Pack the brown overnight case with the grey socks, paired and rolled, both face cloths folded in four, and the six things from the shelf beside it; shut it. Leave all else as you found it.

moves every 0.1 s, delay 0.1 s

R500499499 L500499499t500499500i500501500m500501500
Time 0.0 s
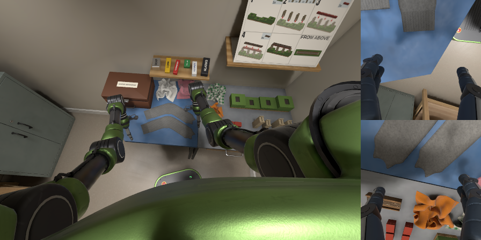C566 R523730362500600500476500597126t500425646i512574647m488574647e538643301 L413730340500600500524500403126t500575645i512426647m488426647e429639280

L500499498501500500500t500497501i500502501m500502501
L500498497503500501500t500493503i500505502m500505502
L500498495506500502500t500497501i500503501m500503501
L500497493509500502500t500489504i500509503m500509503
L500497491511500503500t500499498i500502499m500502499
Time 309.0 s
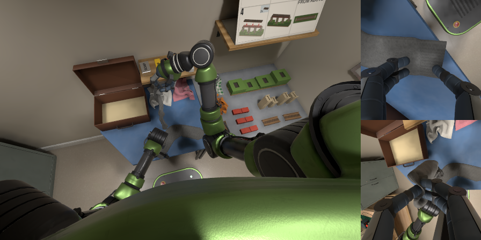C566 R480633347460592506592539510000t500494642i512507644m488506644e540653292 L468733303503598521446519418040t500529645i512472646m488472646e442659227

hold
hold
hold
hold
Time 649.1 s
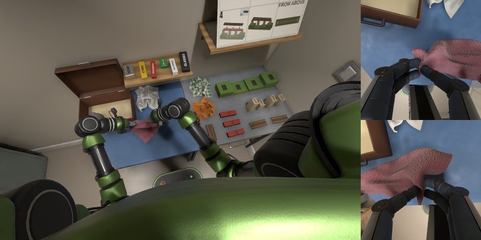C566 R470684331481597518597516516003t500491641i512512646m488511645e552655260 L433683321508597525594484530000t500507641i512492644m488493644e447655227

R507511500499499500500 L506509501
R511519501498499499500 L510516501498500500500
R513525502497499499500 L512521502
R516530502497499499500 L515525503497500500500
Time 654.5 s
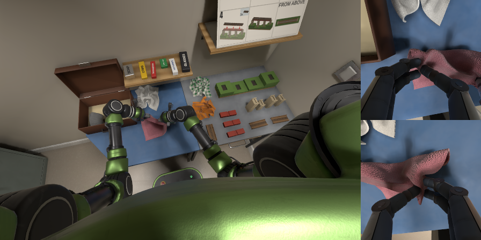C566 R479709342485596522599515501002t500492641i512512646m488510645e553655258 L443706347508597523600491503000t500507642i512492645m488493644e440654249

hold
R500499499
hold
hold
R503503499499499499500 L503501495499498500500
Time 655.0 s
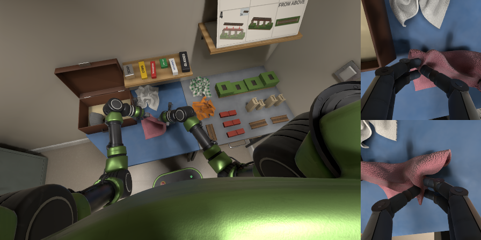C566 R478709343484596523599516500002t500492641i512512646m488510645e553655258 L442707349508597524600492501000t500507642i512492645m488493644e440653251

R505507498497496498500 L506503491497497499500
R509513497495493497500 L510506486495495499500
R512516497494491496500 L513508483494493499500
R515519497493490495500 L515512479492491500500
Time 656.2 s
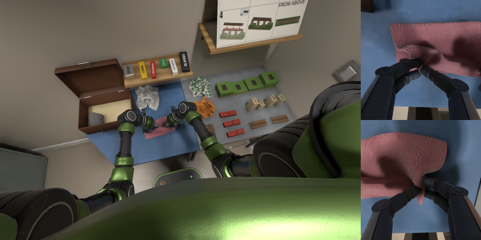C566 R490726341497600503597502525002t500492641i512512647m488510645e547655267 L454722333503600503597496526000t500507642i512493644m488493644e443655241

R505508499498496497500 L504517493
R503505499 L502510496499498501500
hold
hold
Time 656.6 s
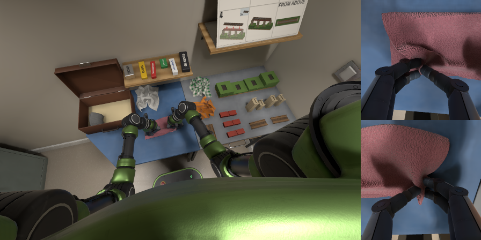C566 R491729341500600500596500529002t500492641i512512647m488510645e546654270 L455728331501600500596499529000t500507642i512493644m488493644e443655241

hold
R502499499t500517492i500481491m500484493 L499499499m500515493
R502499500t500514494i500484492m500487494 L498499499t500487494i500510495m500510496
R503500500t500509497i500488495m500491496 L497499498t500500501i500500499m500499500
R503500500t500498501i500499498m500501499 L497499498t500510503i500491502m500491502
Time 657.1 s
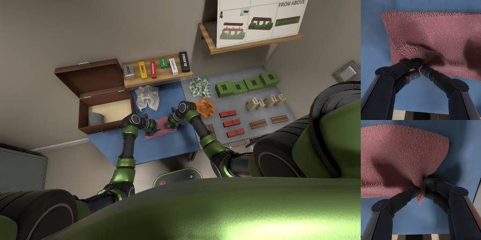C566 R492729341500600500596500529002t500492642i512512647m488510646e546654270 L455728331501600500596499529000t500507642i512493645m488493644e443655241

R504500500t500490504i500506500m500507501 L497500498t500513504i500488502m500488502
R504499500t500489504i500506500m500508501 L497500499t500511503
R503499500t500486503i500509500m500510501 L497499499t500509501i500492501m500492501
R503499500t500492501i500505500m500506500 L497499499t500504500m500496500
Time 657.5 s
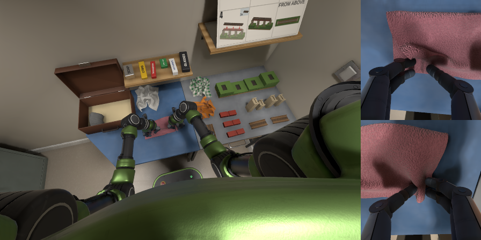C566 R493729341500600500596500529017t500482645i512517647m488517646e546654270 L454728330501600500596499529021t500520646i512482646m488482647e443655240

R503499500t500494500i500506500m500506500 L497499498t500504500i500495500m500495500
R503499500 Lt500503500
R503499500t500497500i500505500m500505500 L498499498t500504500i500495500m500495500
R503500500t500497500i500504500m500504500 L498499499
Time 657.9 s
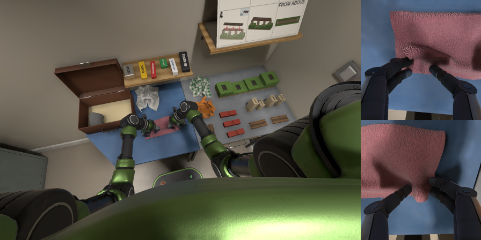C566 R494729341500600500596500529031t500475646i512523647m488523646e546655270 L453728330501600500596499529030t500524646i512477647m488477647e443655240

R503500500t500496500i500505500m500505500 L497499498t500505500i500495500m500495500
R503500500t500496500 L497500498t500503500m500497500
R503499500t500495500i500505500m500505500 L497500498t500505500i500495500m500495500
Ri500503500
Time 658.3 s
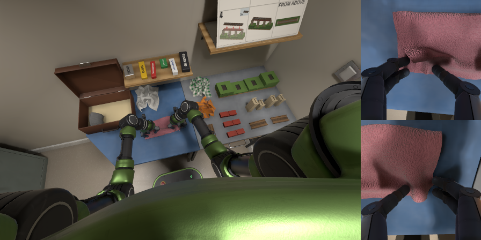C566 R495729342500600500596500529040t500471646i512528647m488528647e547655270 L452728330501600500596499529040t500529646i512472647m488472647e443655240

R502499500 L499499499
Rm500501500 L499499499
hold
hold
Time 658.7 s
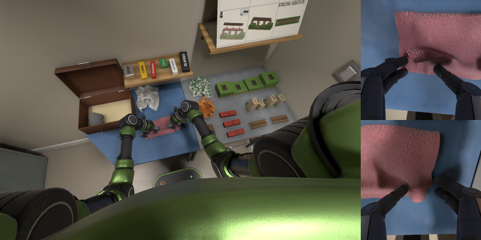C566 R495729342500600500596500529046t500468646i512531647m488531647e547655270 L452728329501600500596499529045t500532646i512469647m488469647e443655240

hold
R501491499499501502500t500499500i500501500 L500493500500500501500t500501500i500499500m500499500
R502482498499501504500m500501500 L499486500t500502500i500498500m500498500
R505473500498503508500 L498481501
R509469502498505511500i500501500 L497481502t500502500i500498500m500498500
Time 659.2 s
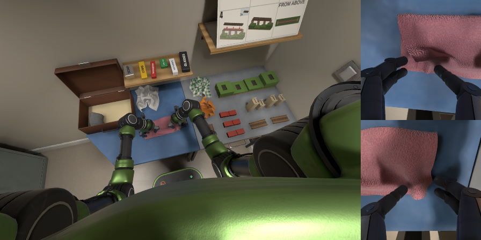C566 R496725342497600499596503528047t500467646i512531647m488531647e547655269 L451725330500600500596500529048t500533646i512468647m488468647e443655239

R516467508497507513500 L496483503i500498500
R524467514497509515500 L494485505500501499500t500502500i500498500m500498500
R532471521497509515500 L493489505
R537477525497509515500 L493492506500500499500t500502500i500498500m500498500
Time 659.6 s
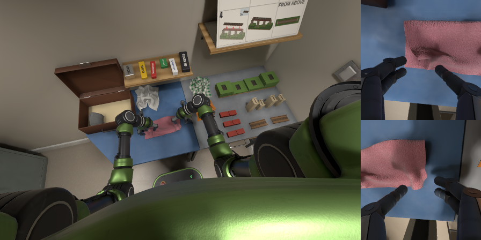C566 R501714345481598497596519519048t500467646i512532647m488532647e549655267 L450719331500600500596500529051t500535646i512467647m488467647e443655240

R536484525498507512500 L494495505
R531490521498506509500 L496497505
R520494513499504505500 L497498503
hold
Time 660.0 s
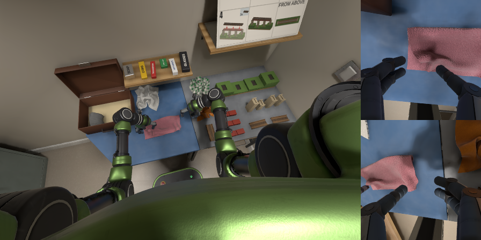C566 R512709353467594496594533510048t500467646i512532647m488532647e550655270 L448718333501600500596499529054t500536646i512465647m488465647e442655242

R502499501500500501500
hold
hold
hold
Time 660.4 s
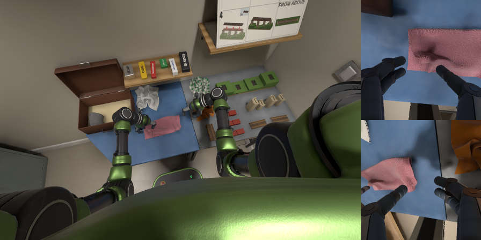C566 R513709354466594496593535510048t500467646i512532647m488532647e550654272 L447718333501600500596499529054t500536646i512465647m488465647e442655243

hold
L505500498t500499500i500501500m500501500
L509500498500499500500t500497500i500503500m500503500
L515501497500497500500t500493498i500505499m500505499
L518503497500496501500t500497500i500503500m500503500
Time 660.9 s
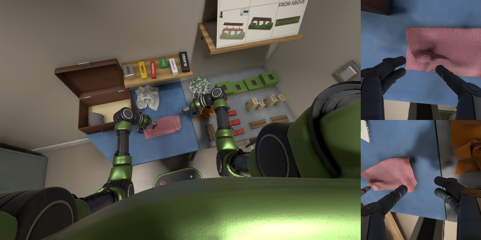C566 R513709354466594496593534510048t500467646i512532647m488532647e550654272 L449718333501600500596499530051t500534646i512466647m488467647e442655242

L519505497500496501500t500495499i500504499m500504499
L518507497500496501500t500488498i500509499m500509499
L515510498500495501500t500496500i500504500m500504500
L512512498500495501500t500498501i500504501m500504501
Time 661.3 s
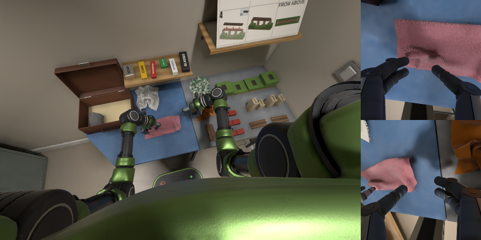C566 R513709354466594496593534510048t500467646i512532647m488532647e550654272 L455720332500600500594500534035t500525644i512473646m488473646e443655241

L507515498500496501500t500497500i500503500m500503500
L504517498t500501501i500501501m500501501
L501518499500498500500
L500518499500499500500m500499500
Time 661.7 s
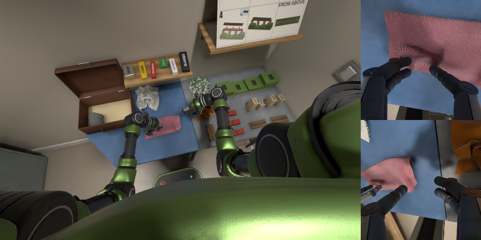C566 R513709354466594496593534510048t500467646i512532647m488532647e550654272 L458725332498600499592502538032t500524645i512475646m488475647e443655240

L500512499
L500506499
Li500500499
hold
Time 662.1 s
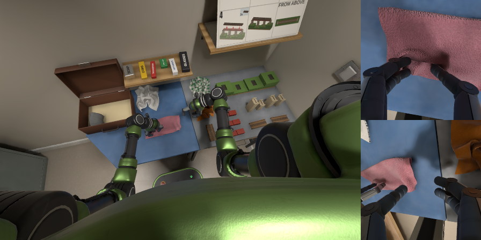C566 R513709354466594496593534510048t500467646i512532647m488532647e550654272 L458729332498600499592502539034t500526646i512475647m488475646e443655241

hold
Li500501500
hold
hold
Li500501501
L500501499
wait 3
L499500499t500503499i500498500m500498500
L498500498t500504499
Lt500507500i500495500m500496500
L497501498i500494500
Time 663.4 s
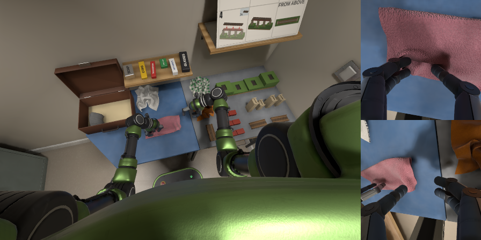C566 R513709354466594496593534510048t500467646i512532647m488532647e550654272 L457729332498600500592502539036t500528645i512475646m488474646e443655241

L497501497t500507501i500491501m500495501
L496501497t500506500i500491500m500496500
L496500497t500508500i500489500m500494500
L496500498i500491500m500494500
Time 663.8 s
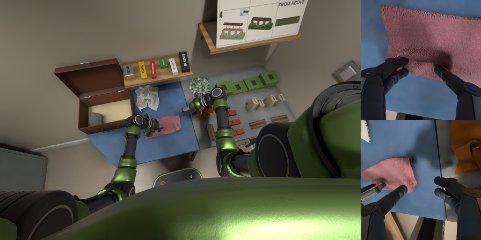C566 R513709354466594496593534510048t500467646i512532647m488532647e550654272 L457729332498600500592502539047t500534645i512469646m488470647e443655241

L497500498t500507500i500494500m500492500
L497501498i500500501m500493500
L497501498t500506500i500500501
L497501498t500505500i500501500m500498500
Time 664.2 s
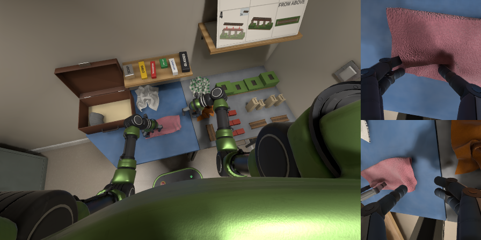C566 R513709354466594496593534510048t500467646i512532647m488532647e550654272 L455730331499600500592502539062t500540645i512461646m488463646e443655240

L497501498t500506500i500498500m500498500
L497501498
L497500498t500506500i500496500m500496500
L497500498
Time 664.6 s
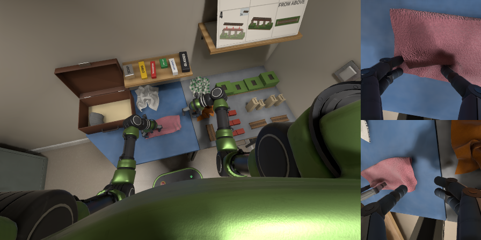C566 R513709354466594496593534510048t500467646i512532647m488532647e550654272 L454730331499600500592501539068t500545645i512460647m488460646e443655240

L498501498
Lt500502501
Lt500500501
Lt500497500i500502499m500503500
